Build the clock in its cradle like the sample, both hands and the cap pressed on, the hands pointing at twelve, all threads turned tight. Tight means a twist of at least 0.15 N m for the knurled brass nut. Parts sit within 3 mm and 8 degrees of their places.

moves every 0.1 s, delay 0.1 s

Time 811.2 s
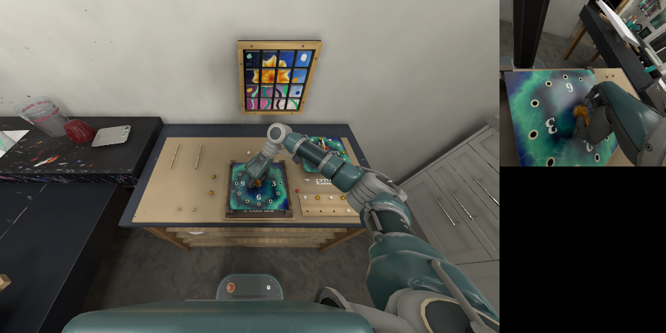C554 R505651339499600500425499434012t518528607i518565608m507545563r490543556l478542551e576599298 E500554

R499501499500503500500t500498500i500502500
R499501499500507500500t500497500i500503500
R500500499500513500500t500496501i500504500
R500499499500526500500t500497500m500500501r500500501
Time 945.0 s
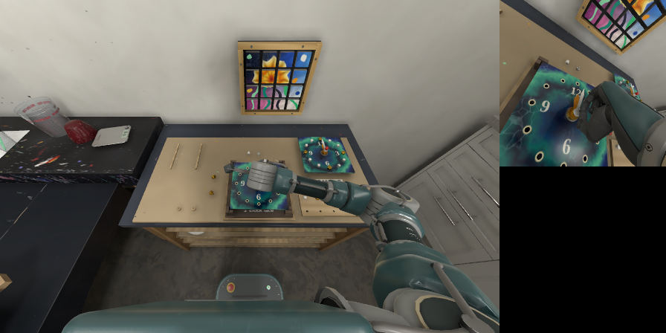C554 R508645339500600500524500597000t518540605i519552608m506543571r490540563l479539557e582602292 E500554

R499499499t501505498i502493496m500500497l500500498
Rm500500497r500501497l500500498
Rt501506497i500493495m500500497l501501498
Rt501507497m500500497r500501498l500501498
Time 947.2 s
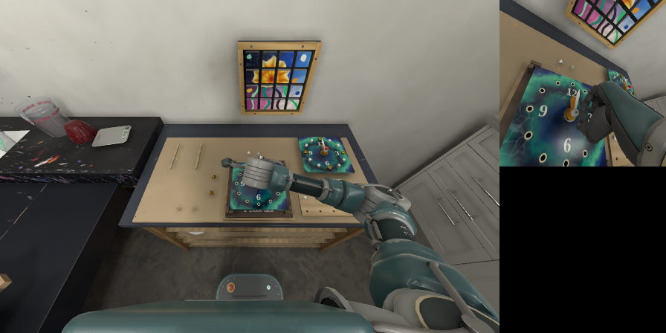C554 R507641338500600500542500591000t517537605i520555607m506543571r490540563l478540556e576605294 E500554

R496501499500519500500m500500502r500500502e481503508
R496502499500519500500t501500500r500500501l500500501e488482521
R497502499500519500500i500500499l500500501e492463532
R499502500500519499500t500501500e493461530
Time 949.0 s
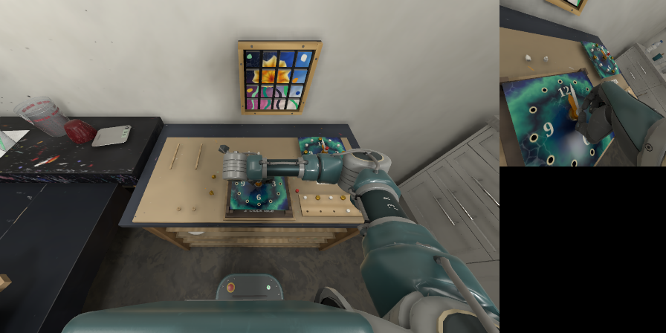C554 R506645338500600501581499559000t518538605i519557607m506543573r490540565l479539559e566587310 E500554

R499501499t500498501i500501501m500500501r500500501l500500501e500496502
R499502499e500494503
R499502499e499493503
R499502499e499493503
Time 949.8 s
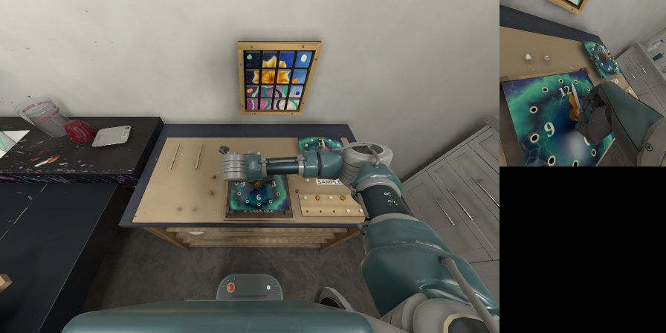C554 R506646338500600501581499559000t518536606i519558607m506543574r490540566l478539560e566583312 E500554

Ri499501501
hold
Rt500500501
hold
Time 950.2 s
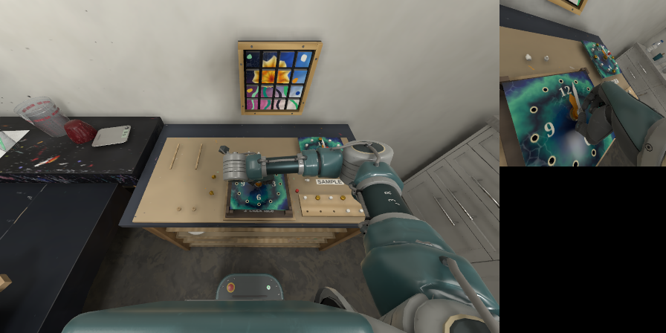C554 R506646338500600501581499559000t518536606i518558607m506543574r490540566l478539560e566582312 E500554

hold
hold
R499501499500496500500
R500501499500492500500
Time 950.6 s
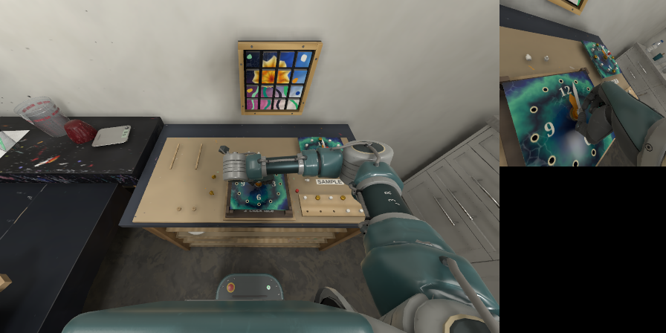C554 R506646338500600501580499559000t518536606i518558608m506543574r490540566l478539560e566582312 E500554

R500501499500489500500i500501501
R500501499500487500500
R499501499500487500500
R499501499500489500500t500499500i499501501
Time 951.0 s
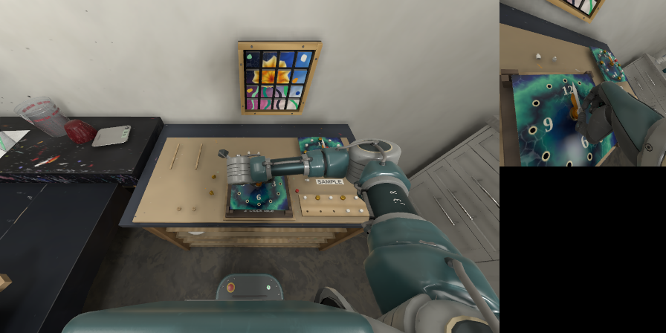C554 R506646338500600501570499572000t518536606i519558608m506543574r490540566l478539560e568580311 E500554

hold
hold
hold
Ri499502501
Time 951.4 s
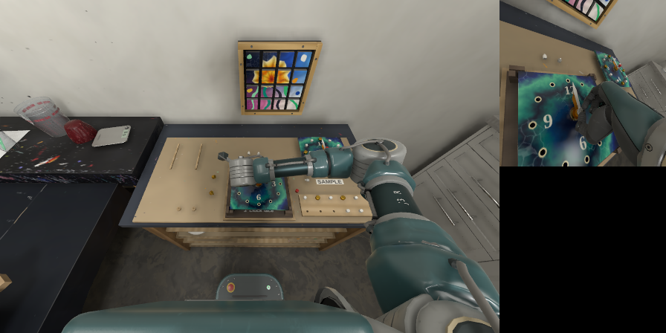C554 R506646338500600501565499576000t518536606i518558608m506543574r490540566l478539560e570579311 E500554

hold
hold
hold
R499501499500499500500
Rt499499501
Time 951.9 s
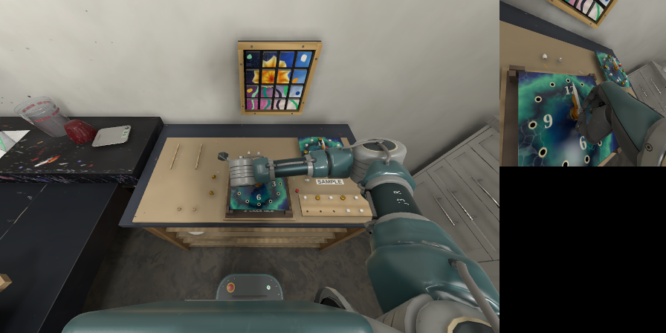C554 R506646338500600501565499576000t518536606i518558608m506543574r490540566l478539560e570579311 E500554

hold
R499501499499499499500
hold
R500500499500499500500t501500500
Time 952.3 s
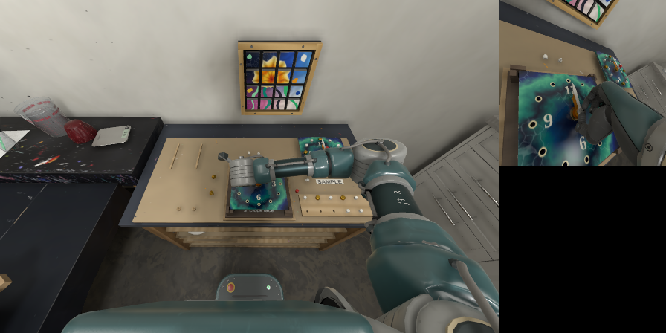C554 R506646338500600500563500577001t517535607i518559608m506543574r490540566l478539560e570579311 E500554

R500501499i499501502
hold
R499502499
hold
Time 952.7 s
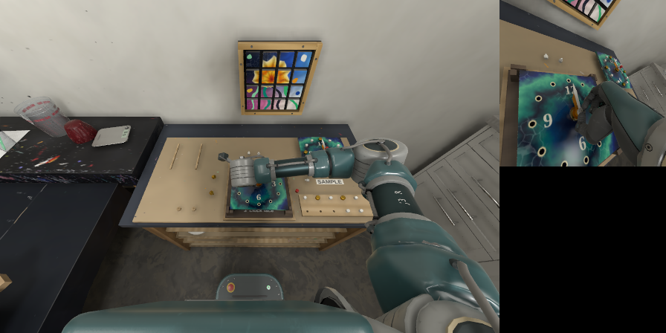C554 R506646339500600501563500578001t518535607i518558608m506543574r490540566l478539560e571579311 E500554

R499503498
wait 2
R499503499
hold
Rt500501499
hold
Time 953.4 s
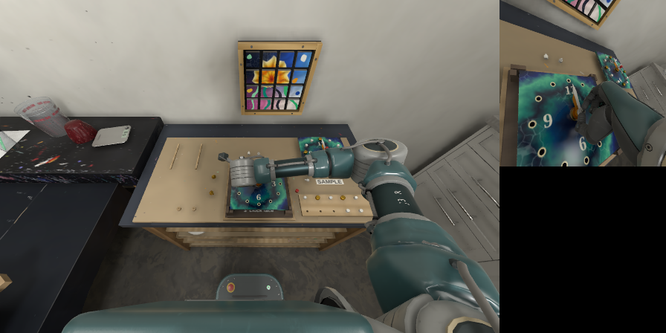C554 R506646339500600501563499578001t518535607i518558608m506543574r490540566l478539560e571579311 E500554

R499503498
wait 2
R499504498t500502499i499502502
hold
R499505498
R499506499
hold
R499507499t500501500i499501502
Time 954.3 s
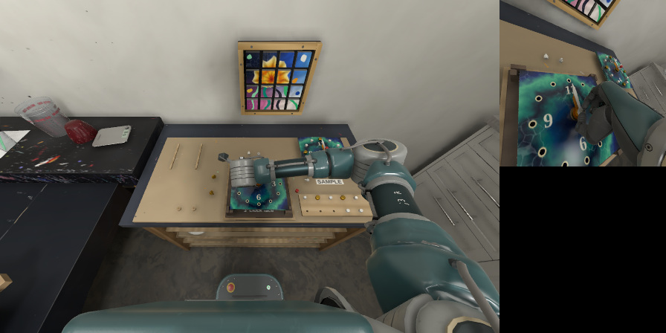C554 R506646339500600501563499578001t517535606i518558607m506543574r490540566l478539560e571580311 E500554

Rt500503499i500498500m500500499r500500499l501500499
Rt501505498i501496499m500500497r500500497l501500497
R499506498t501506497i501495499
Rt501507497i501495499m500500497r500500497l501500497
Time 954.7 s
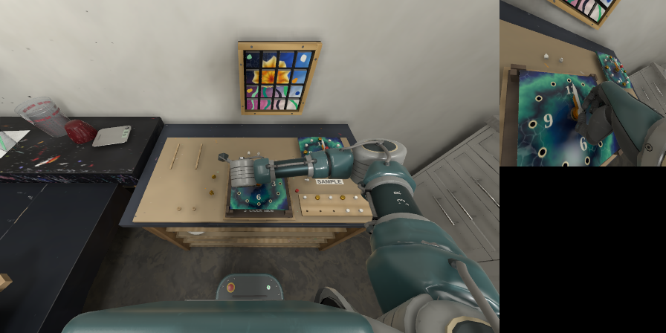C554 R506647339500600501563499578000t517535606i519556605m506543571r490540564l479539557e570580311 E500554

Rm500500497r500500497
Rm500500497r500500497l501500498
Rm500500497r500500497l500500498
hold
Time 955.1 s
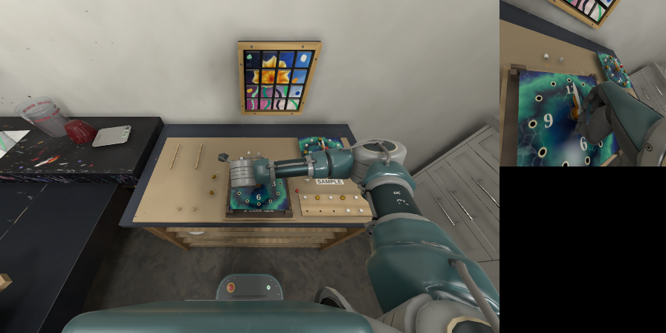C554 R506647339500600501563499578000t517535606i519556605m506543567r490540560l479539554e570580311 E500554

Rt501504498i500498500m500500498l500500499
R499502498t500502499i500499500m500500501r500500501e500497501
R499498498t500499500i500501500l501500501
R499495498t500498500
R499492499t500497500i500502500
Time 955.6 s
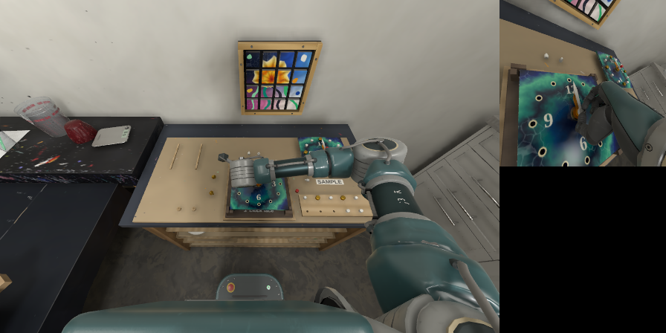C554 R506646338500600500563500578000t517535606i519557605m506543568r490539560l479539554e570579311 E500554

R499488499t500496500i499504500m500500501r500500501l500500501
R501487499500499500500t500494502i499508502m500500503r500500502l500500502
R508493498500497500500t500495501i499507502m500500505l500500503
R518501498500494500500t500497500r500500502l500500503
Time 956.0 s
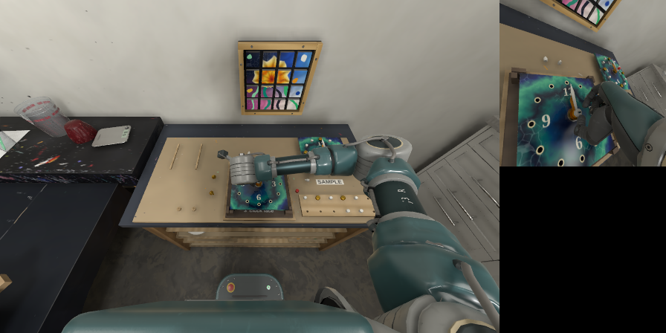C554 R507642338500600500562500578009t517529607i518563607m506543570r491539562l479539556e571577311 E500554

R529506497500491500500i499502501m500500503r500500502
R537508497500489500500l500500502e540490479
R544510496500487500500r500500502e546487472
R548512497501486500500e550486465
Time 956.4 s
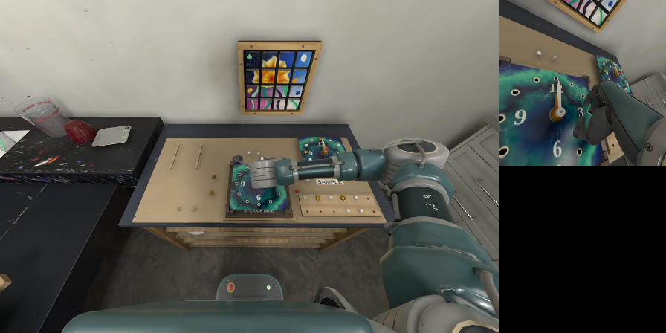C554 R522645337500600500549500587012t517528606i517566608m506543574r491539565l479539559e588573302 E500554

R549513496501486500500r500501501e548488460
R545514496500486500500e541490460
R536515497500489500500e530493467
R527517498500492500500
